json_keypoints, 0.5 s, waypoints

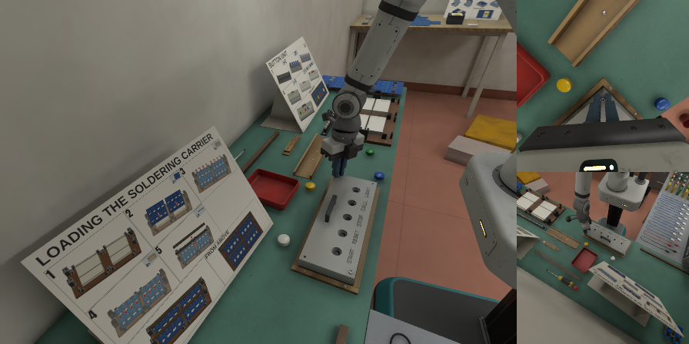R 476 -71 850, 2 -1 -100, -71 -71 -1, 8. Base. Camera 451 613 1370, 30 -73 -61, -94 -33 -6
{"arm": {"points": [474.0, -70.5, 970.3, 485.6, -61.6, 850.4, 466.1, -81.2, 850.2]}, "base": [0.0, 0.0, 0.000]}

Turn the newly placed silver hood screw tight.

{"arm": {"points": [472.5, -69.4, 970.1, 482.2, -72.4, 850.1, 463.2, -66.2, 850.1]}, "base": [0.5, 0.0, 0.000]}
